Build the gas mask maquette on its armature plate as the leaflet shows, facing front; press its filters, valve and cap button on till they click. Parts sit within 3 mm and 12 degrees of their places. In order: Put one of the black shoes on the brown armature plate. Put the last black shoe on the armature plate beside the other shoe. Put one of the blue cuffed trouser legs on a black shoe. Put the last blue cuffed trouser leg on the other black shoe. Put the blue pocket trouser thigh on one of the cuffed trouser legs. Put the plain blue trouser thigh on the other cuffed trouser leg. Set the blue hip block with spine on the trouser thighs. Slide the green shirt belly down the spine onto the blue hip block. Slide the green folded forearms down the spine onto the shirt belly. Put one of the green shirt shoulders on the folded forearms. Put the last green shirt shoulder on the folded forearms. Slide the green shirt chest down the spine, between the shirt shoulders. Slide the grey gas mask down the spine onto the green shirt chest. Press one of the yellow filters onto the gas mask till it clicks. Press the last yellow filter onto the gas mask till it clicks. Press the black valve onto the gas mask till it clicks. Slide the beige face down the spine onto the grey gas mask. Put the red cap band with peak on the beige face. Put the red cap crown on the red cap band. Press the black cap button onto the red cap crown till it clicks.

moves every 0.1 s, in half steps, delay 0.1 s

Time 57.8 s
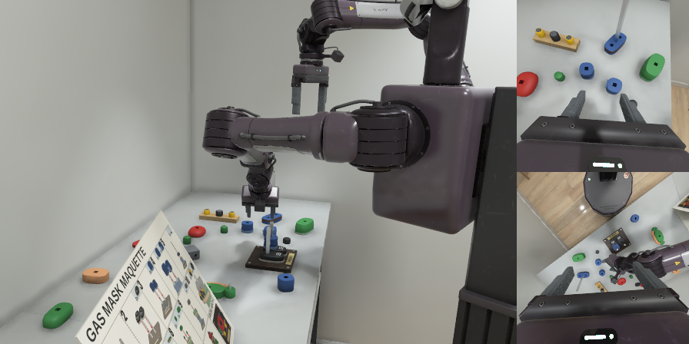C513 R538527556500600500433500426110e615461552 L505613584503578563600500495064e487531470

L458514561508496500500
L466522545
L476528533504498502500
L487528515
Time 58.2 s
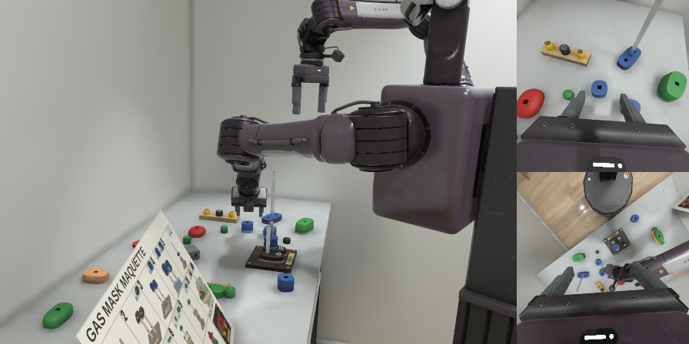C513 R538527556500600500433500426110e615461552 L497617596502575566600500497064e494536479

L496526501
L500514497
hold
hold
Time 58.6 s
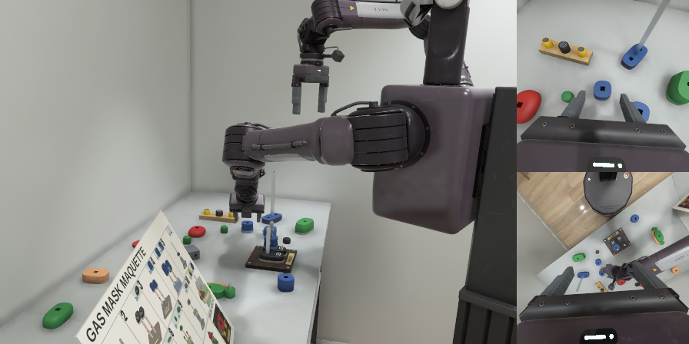C513 R538527556500600500433500426110e615461552 L496622598501574567600501498064e496540481

hold
hold
hold
L499498496
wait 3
L504510510501496499500
